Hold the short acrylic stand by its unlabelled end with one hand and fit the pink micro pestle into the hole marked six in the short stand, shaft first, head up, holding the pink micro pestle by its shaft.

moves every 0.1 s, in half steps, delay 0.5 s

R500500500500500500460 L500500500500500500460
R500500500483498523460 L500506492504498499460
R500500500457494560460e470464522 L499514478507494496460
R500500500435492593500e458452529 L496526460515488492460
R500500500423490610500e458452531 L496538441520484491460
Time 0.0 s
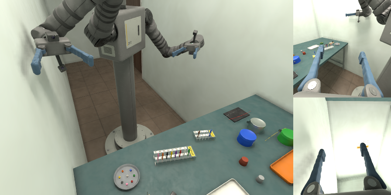C536 R441546353558507419580511558124e472495415 L551594489445507417418515555124e541629600

R498500500418490617460e464462528 L497548429524480490460
R500500500415490620460e467468525 L500552419525476492460
R500500500415490620460e468470522 L502552417525474492464
R500500500415490620477e476476518 L503552415525472494500
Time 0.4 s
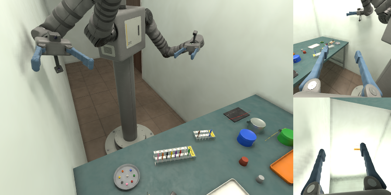C536 R441546353558507419575533557117e471493416 L551595488447510416417514554085e541629600

R500500500415490622500e483484513 L507552412523470494500
R500500500415490622500 L507550412523470494500
R500500500413490623500 L509550411521468495500
R500500500413490623500 L511548413522468497500
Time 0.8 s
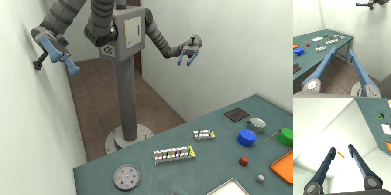C536 R441546353558507419531590530037e464486420 L551602476456523413413512547035e542629596

R498500500415490620500 L513548414520466497500e492510426
R500500500415490620500 L516546416520466497500e489510422
R511510501433486601500 L516546416517466496500
R530524503459484574500 L516546418517466496500
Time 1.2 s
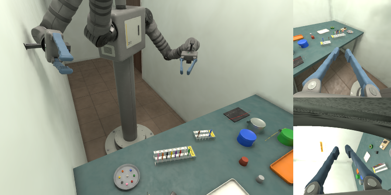C536 R441546353558507419465592483022e460483423 L552611462471536411407509534022e544630588

R554544503486480551500 L517546421516468496500e496496427
R573562504502476541500 L516542426516470496500e539464449
R584578506509472537500 L516538432514474497500e585428468
R588588505514472538500 L518536440512478499500e613398480
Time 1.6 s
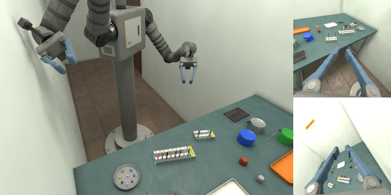C536 R441546353558507419422535448022e456480425 L554618448487546412402508519022e543632576

R585594503516470537500 L522540441510480500500e609388473
R585598501516470537500 L526546438511482501500e587394453
R581602500516470537500 L530554433511488503500e553418439
R578606499516470537500 L533558428510496508500e522446431
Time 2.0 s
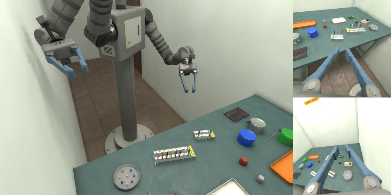C536 R450553353563517425423505436022e461481425 L556625435503554416400509502022e543631564

R576610497516470537500 L531556434509504512500
R571612497516470537500e579580495 L526550446505512513500
R569614497518470537500e575584496 L520536464503516512500
R567614498516470537500e572588498 L516522480500514510500
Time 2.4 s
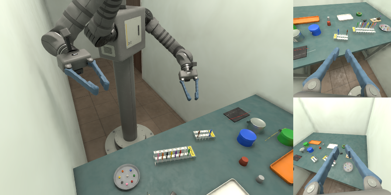C536 R464568354569536438435495424022e474489423 L559632425512558420401509492022e559615559

R565618496516470537500e568594499 L510512489
R563620495516468537500
R561620495515468535500
R561618495515468535500
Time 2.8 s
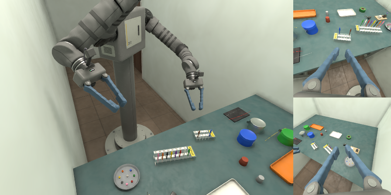C536 R476586353569556454450490414022e487501422 L564641415506563422400504495022e562608549

R559616498515468535500
R559616498515468535500 L500502500
R556606500514470532500
R550596502513470528500e521576503 L500500500500502500500
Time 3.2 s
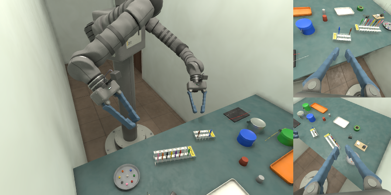C536 R486605352563573471468490406022e498516421 L565643413500563422400500500022e562606547

R540574502510476522500e513558501 L500500500
R529552501506482517500
R519530501
R510514500501494506500
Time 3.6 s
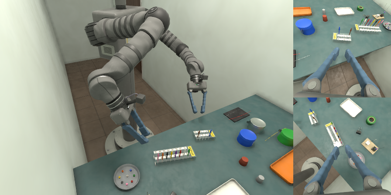C536 R496623352551586489488494401022e506532422 L565643413500563422400500500022e562606547

hold
R500502500
hold
hold
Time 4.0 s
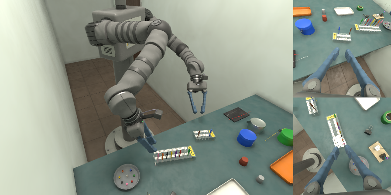C536 R502635352540591500502500400022e509543422 L566643413500563422400500501022e562606547

hold
R500516492
R502532485
R506550484
R514556488500500498496
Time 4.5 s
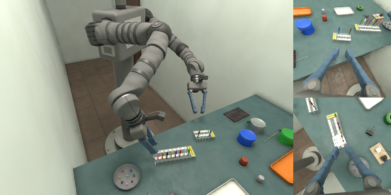C536 R503636352539592501503500400022e509544422 L566643413500563422400500501022e562606547

R517560496
R520558497
R516548500
R511534501
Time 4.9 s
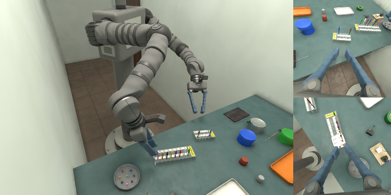C536 R503639351539592501503500400022e509546421 L566643413500563422400500501022e562606547

hold
hold
hold
R500502500500500500482
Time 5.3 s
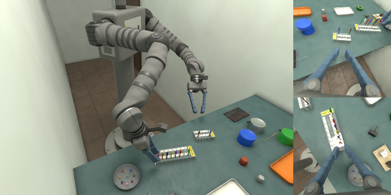C536 R506649350539592502504500400018e508554419 L566643413500563422400500501022e562606547

hold
hold
hold
hold
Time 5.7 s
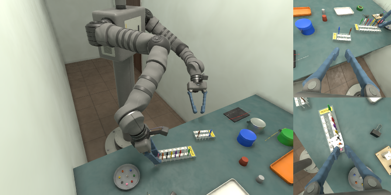C536 R507652350539592501503500400018e509557420 L566643413500563422400500501022e562606547

hold
hold
hold
Re504514507
R500498498e509548518
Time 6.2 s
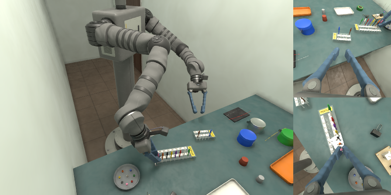C536 R507652350539592501504500400003e509557420 L565643413500563422400500501022e562606547

Re512582530
Re509604535
Re501614535
Re492618533
Re480620528
Re469628526
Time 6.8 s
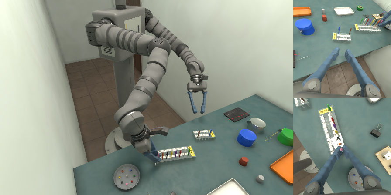C536 R507652350539592501503500400002e509559421 L566643413500563422400500501022e562606547

Re456636523
R502502501500500498500e449622517
Re438616509
Re429610503
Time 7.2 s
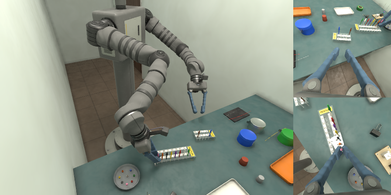C536 R507652349539592501503500400002e510575426 L565643413500563422400500501022e562606547

Re417604498
R500496502e424584494
R500486502e448550490
R500472502e475520490
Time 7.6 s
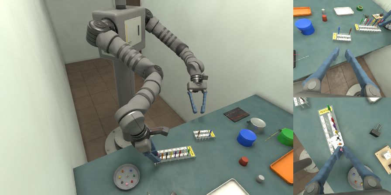C536 R507651349538592501503500400002e504595429 L565643413500563422400500501022e562606547

R502462501
R500446500
R500424500500502500500
R505402503500508500500
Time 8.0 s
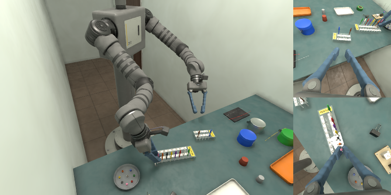C536 R507651349538592501503499400002e493611429 L565643413500563422400500501022e562606547

R519390512502514500500
R542400527502518501500
R573432546502520501500
R598468560500522502500
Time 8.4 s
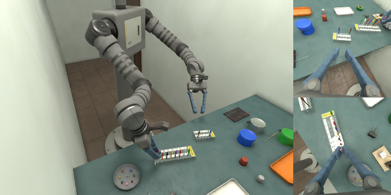C536 R507644350539592501503499400002e490613428 L566643413500563422400500501022e562606547

R612492569500522500500
R619504573500522498500e471578559
R622510577501520498500e465574548
R625514578501520498500e475556550
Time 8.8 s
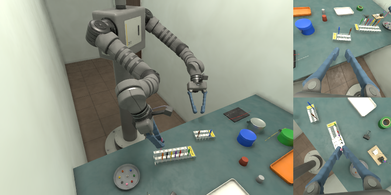C536 R511628352540592498495500400002e500601428 L565643413500563422400500501022e562606547

R623516578501522498500
R623514578501522496500
R624512576501522496500
R619516573499522496500e514504556
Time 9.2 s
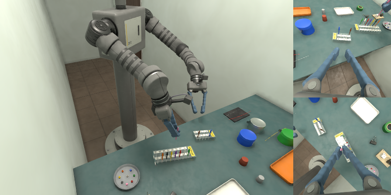C536 R528626362538592492483499402002e501607438 L565643413500563422400500501022e562606547

R612528567500522498500e494518534
R590548556500520498500e475534515
R561566538500514498500e461542500
R534570522500510498500e459542494
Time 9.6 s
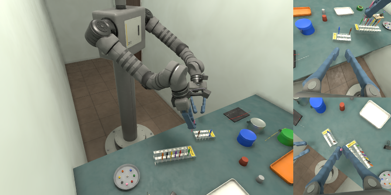C536 R548628375537592488471500404002e500614447 L566643413500563422400500501022e562606547

R513556509e468532496
R505536503501502498500
R500518500
hold
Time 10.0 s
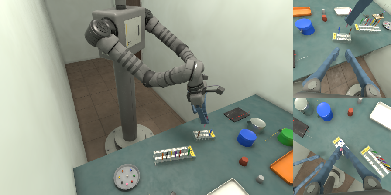C536 R565633385535592484460499408002e501615454 L566643413500563422400500501022e562606547

hold
R500502500
hold
R500502500
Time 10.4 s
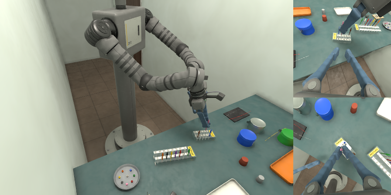C536 R568642387536592483457500410002e496620454 L565643413500563422400500501022e562606547

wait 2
R499508502501500498500e491508498
R497514503503500495500e485514498
R497518503e480516495
R499516502e482514492
Re488510493
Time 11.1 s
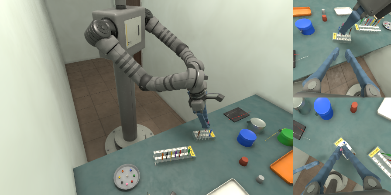C536 R568643387536592483457500410002e495621454 L566643413500563422400500501022e562606547

hold
R500504500
hold
hold
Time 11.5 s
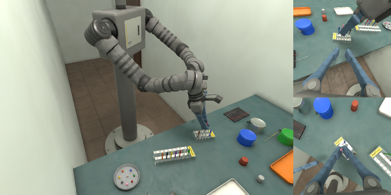C536 R567645388537591484457502410002e493622454 L565643413500563422400500501022e562606547

hold
hold
hold
R500502500
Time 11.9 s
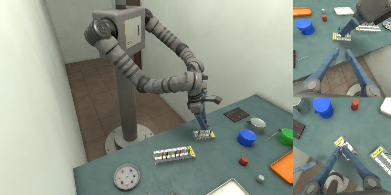C536 R567646388538591484457502410002e492624453 L566643413500563422400500501022e562606547

R500504500
R500506500
R500508500
R500508500
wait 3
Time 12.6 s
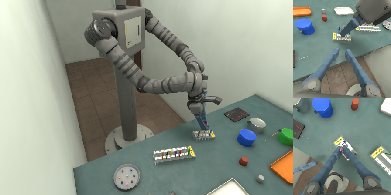C536 R567646388538591484457502410002e492624453 L566643413500563422400500501022e562606547

hold
R500508500
R500514500
R500520500
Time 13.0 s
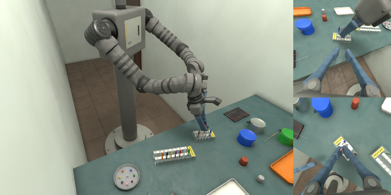C536 R567647388538591484457502410002e492624453 L565643413500563422400500501022e562606547

R500522500
R500520500
R500516500
R500510500
R500506500
hold
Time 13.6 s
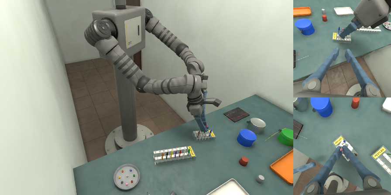C536 R567649388538591484457502410002e491624454 L566643413500563422400500501022e562606547

hold
R500502500500500500510
hold
hold
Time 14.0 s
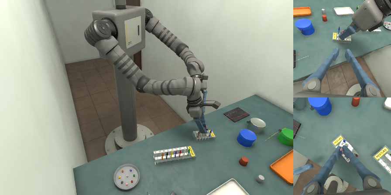C536 R567652388538591484457502410002e491625455 L566643413500563422400500501022e562606547

hold
R500496500
R500478500
R502454500500496500500e503492479
R502436500500484498500e501490463
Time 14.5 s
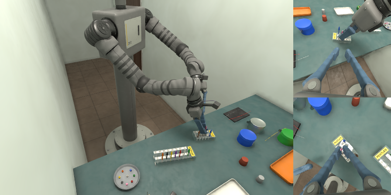C536 R567652388538591484457502410015e491625455 L565643413500563422400500501022e562606547

R498430499497472497500e494490450
R482438494497462495500
R467452492499456494540 L500500498500498500500
R451472485499454494540 L500496484504494501500
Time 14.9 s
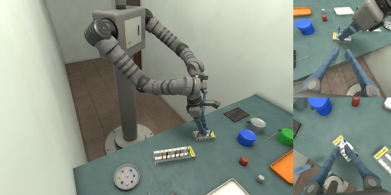C536 R567650388538591484458502410016e491625455 L566643413500563422400500501022e562606547

R442490484499452494540 L500490467509490502500
R436502483499454494540 L501484448515486500500
R436508483499456494540 L502482435519482501500
R450508488499464496538 L502482435519480501500
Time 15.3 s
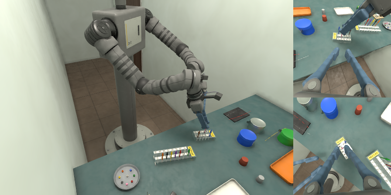C536 R566640387541590489471501404016e490623449 L566643413500563422400500501022e562606547

R465506490500474498500 L502482442517482502500
R480504495 L502486458515486500500
L501490473
L500494485
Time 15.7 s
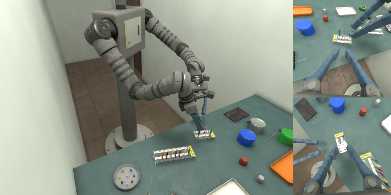C536 R557638385546589499497500400048e482626439 L566641407503567425400499495022e561604541

L502498493
hold
hold
L500500498
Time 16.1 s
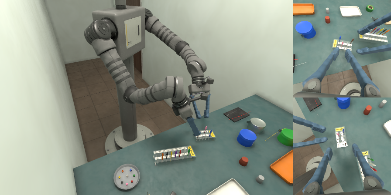C536 R551639383547588505511499401072e476628433 L566639398509573433401499486022e558596527

hold
hold
hold
R507518502e500504510 L501512489e495494489
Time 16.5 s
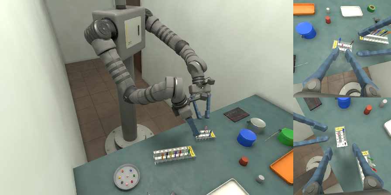C536 R551639383547588505511500401072e475628433 L566638397510574434401500485022e556594524

R515538502 L503526479e488488476
R521556503 L504538468
R526562504500500500494 L507544463500498500496
R526564506 L505546462
R526564506 L505546462
R522552505 L505536470
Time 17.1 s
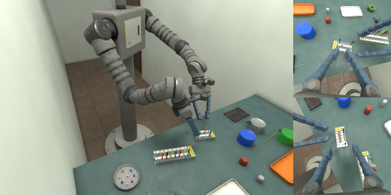C536 R551640383547588505511500401072e475628433 L566639396510574433401500485022e556594523

R515536502 L503526479500500498500
R508520500
hold
hold
